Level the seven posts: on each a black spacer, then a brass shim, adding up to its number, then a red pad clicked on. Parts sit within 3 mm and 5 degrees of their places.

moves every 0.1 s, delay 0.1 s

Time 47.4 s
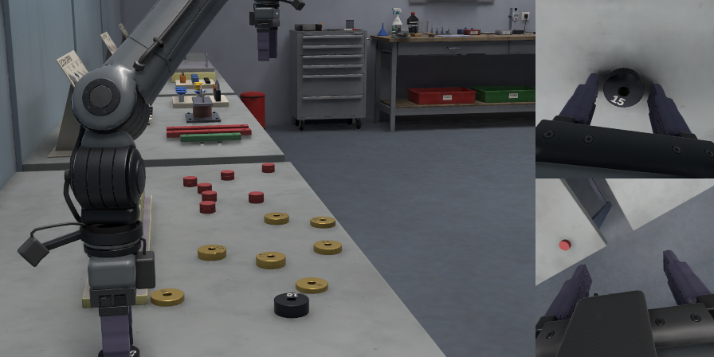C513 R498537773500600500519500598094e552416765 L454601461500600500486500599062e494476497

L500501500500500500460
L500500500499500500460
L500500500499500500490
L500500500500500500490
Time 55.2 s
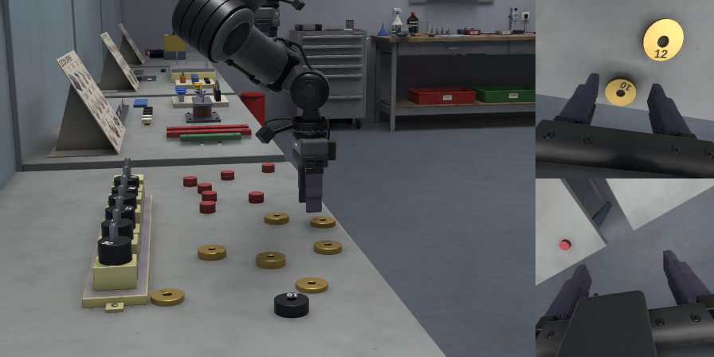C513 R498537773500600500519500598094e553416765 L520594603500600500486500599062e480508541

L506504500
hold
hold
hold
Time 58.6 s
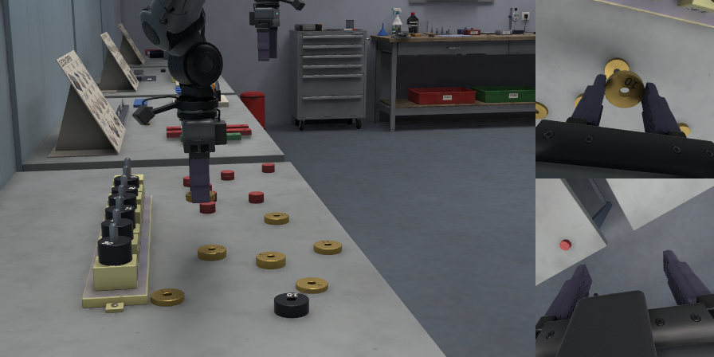C513 R498537773500600500519500598094e553416765 L465576558500600500486500599047e486466499

L461489468
L462490469
L463491470
L466494472
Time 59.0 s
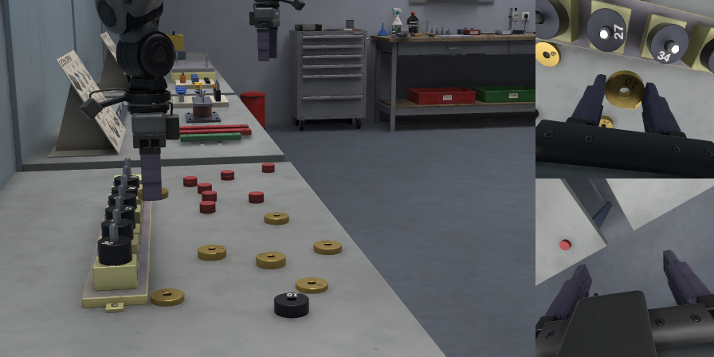C513 R498537773500600500519500598094e553416765 L448572544501600500486500599047e487462496

L473499479e495494502
L482503486e495498503
L491502494500500501500e499501501
hold
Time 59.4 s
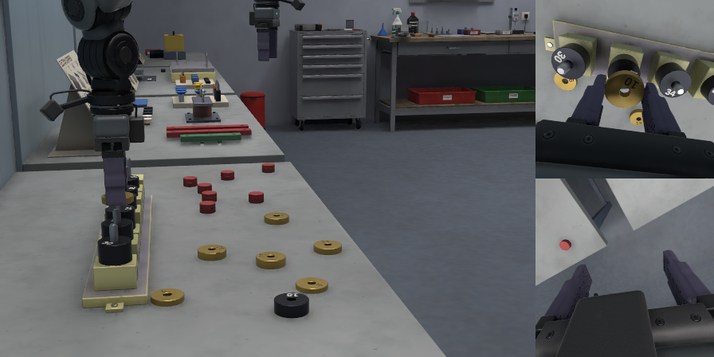C513 R498537773500600500519500598094e553416765 L440572538500600500486500599047e486462497

hold
L500500499
hold
L500504500
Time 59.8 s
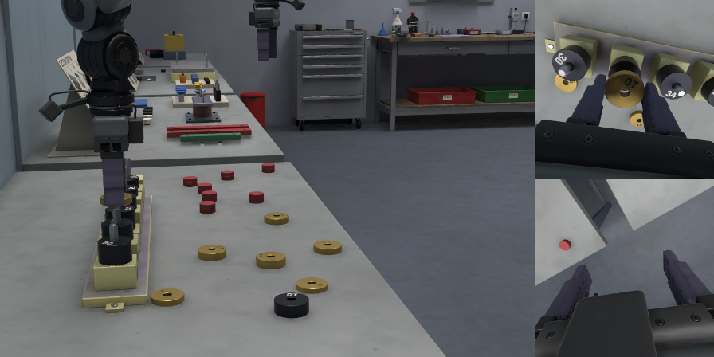C513 R498537773500600500519500598094e553416765 L440572537500600500486500599047e486462497

L500508500
L500510500
L499509500
L499511500
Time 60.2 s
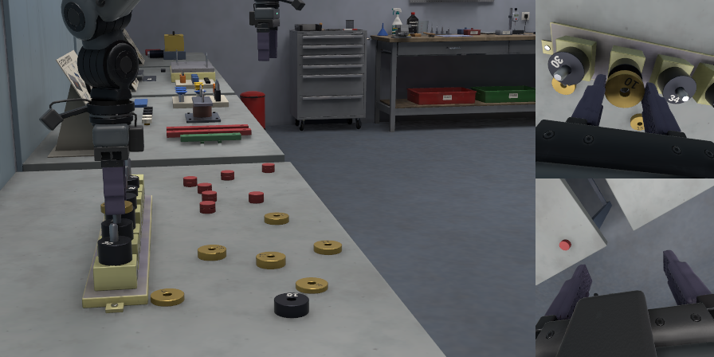C513 R498537773500600500519500598094e553416765 L439576537500600500486500599047e485463498

L500513500
L500509500
hold
hold
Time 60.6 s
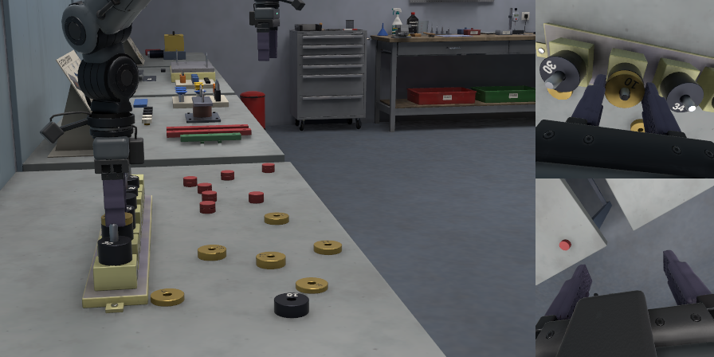C513 R498537773500600500519500598094e553416765 L439580537500600500486500599047e484465499

L500500500500500500515
hold
hold
hold
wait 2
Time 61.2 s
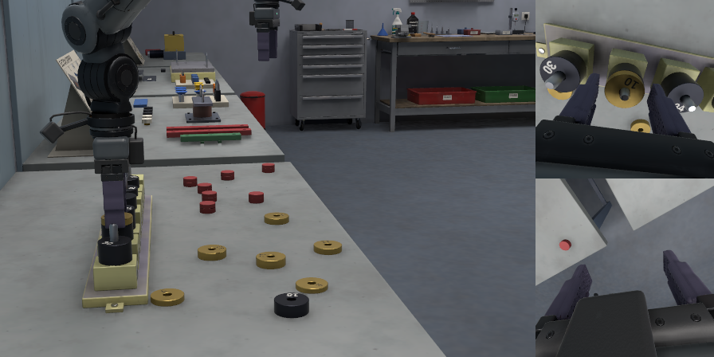C513 R498537773500600500519500598094e553416765 L439580537500600500486500599062e484465499

L501498500
L502487499
L506476495
L517477485
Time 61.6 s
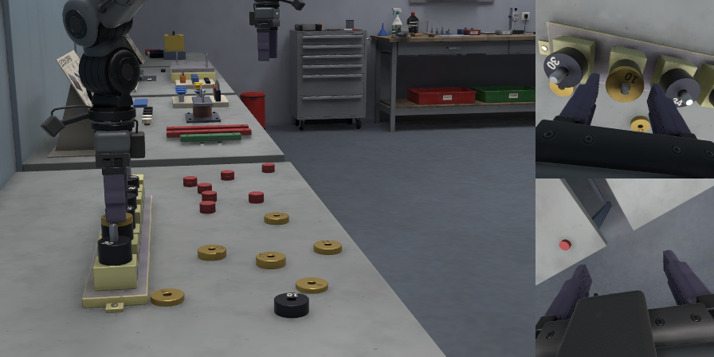C513 R498537773500600500519500598094e553416765 L441574537500600500486500599062e487462497

L529485476
L534502471
L531518469
L526529471
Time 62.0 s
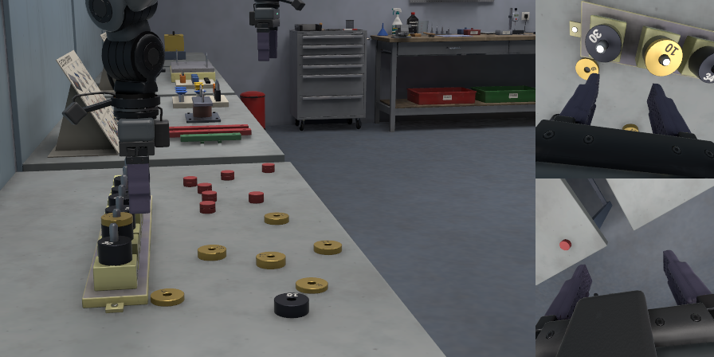C513 R498537773500600500519500598094e553416765 L454574524500600500486500599062e499458489

L522534472
L517536474
L511535478
L505530485
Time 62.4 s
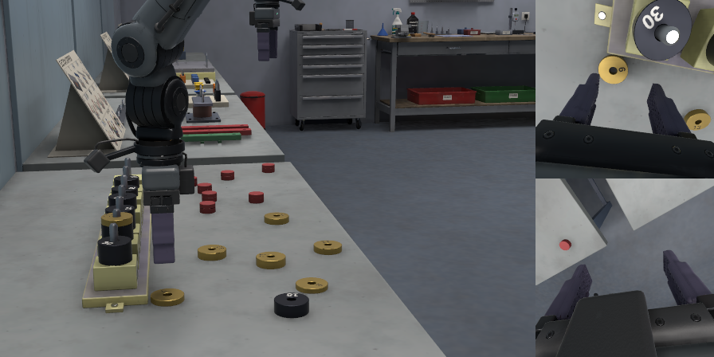C513 R498537773500600500519500598094e553416765 L461590513500600500486500599062e501461489

L501522492
L500511497e493504504
hold
hold
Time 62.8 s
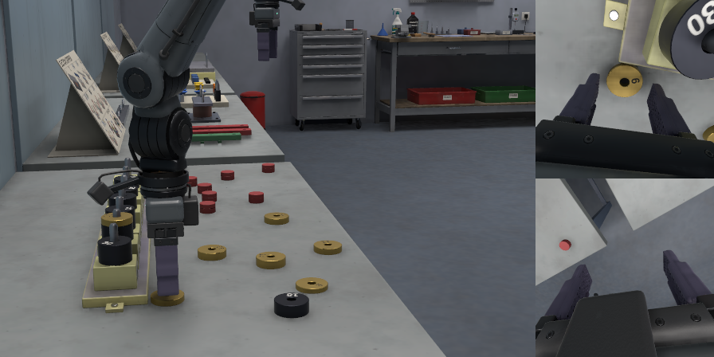C513 R498537773500600500519500598094e553416765 L461596511500600500486500599062e498464491

L500500499
L500501500
L499509500
L499516500500500500460
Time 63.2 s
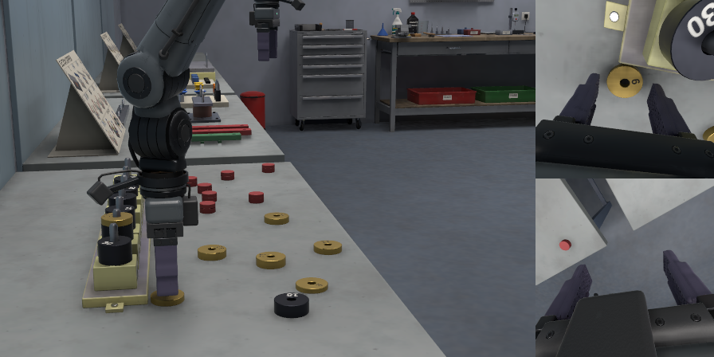C513 R498537773500600500519500598094e553416765 L461598511500600500486500599062e497465491

L500513500500500500460
L501506500500500500460
hold
L500500500500500500460
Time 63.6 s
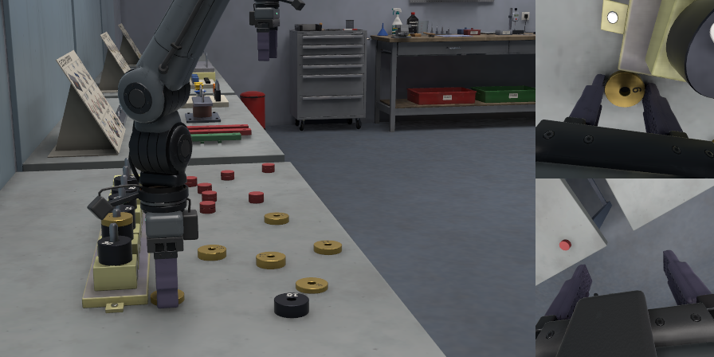C513 R498537773500600500519500598094e553416765 L461601511500600500486500599047e496467493

L500500500500500500490
L500500500500500500490
L500500500500500500490
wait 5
L503486502
L505471506
L502461513
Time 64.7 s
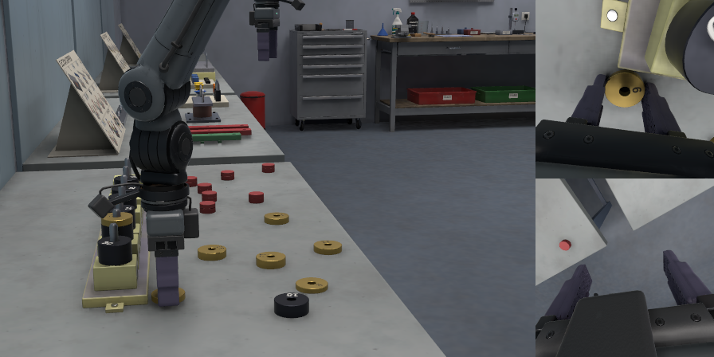C513 R498537773500600500519500598094e553416765 L462597512500600500486500599047e499463490

L497457523
L489460533
L483466538
L478473541
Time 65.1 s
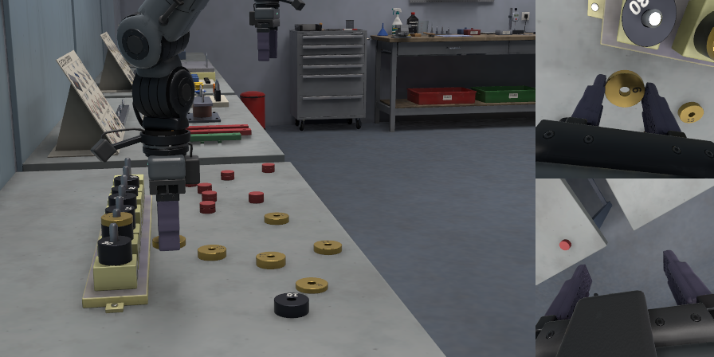C513 R498537773500600500519500598094e553416765 L460580523500600500486500599047e501458489

L475478543
L472483543
L470488543e463505523
L470494541e462506527
